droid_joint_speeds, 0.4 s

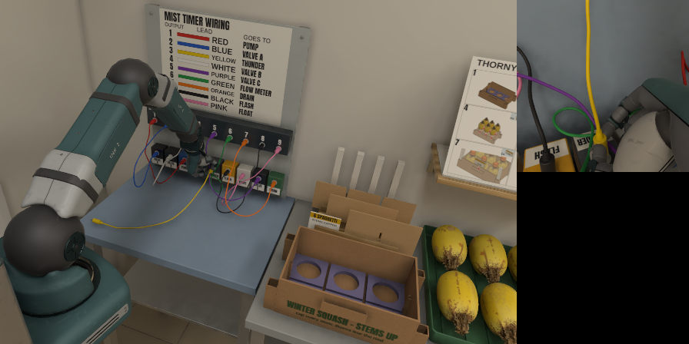R joints -16 54 81 15 -123, 735 153 82, 79 -30 -53, -26 62 -74, 3, tips 18 34 107, 18 58 108, 6 46 62. Torso joints 705. Camera -190 -500 779, 76 39 -52, 50 -86 9

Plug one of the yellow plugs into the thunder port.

[-0.01, 0.02, -0.03, 0.01, 0.00, 1.00, 0.003, 0.014, -0.010, 0.005, -0.015, -0.010, 0.000, 0.000, 0.000, 0.000]
